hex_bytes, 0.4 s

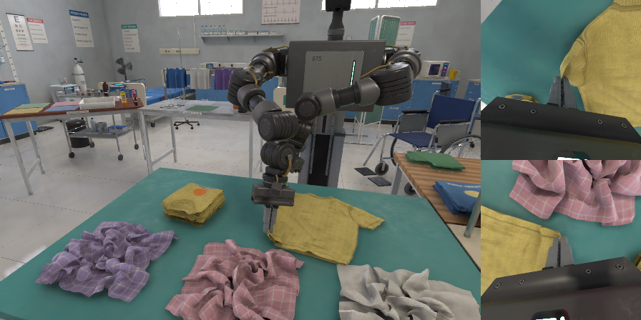R 77 455 624, -12 96 -25, -98 -15 -12, 2. L 129 427 845, -29 96 1, 57 19 -80, 3. Base. Camera 1277, 0 37 93, 100 0 0

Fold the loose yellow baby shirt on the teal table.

8677B576D6F67DD88DFFF83488E6E58A47C16E6FFF800800800
